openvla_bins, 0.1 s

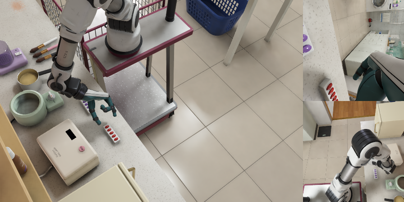R -178 66 1186, 36 91 20, 77 -41 49, 38, tips 15 10 125, 15 83 125, 6 44 75, -10 40 67. Camera 1121, 6 -54 -84

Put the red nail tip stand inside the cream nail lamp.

124 128 131 131 133 126 101 128 128 128 128 128 128 128 128 128 128 128 128
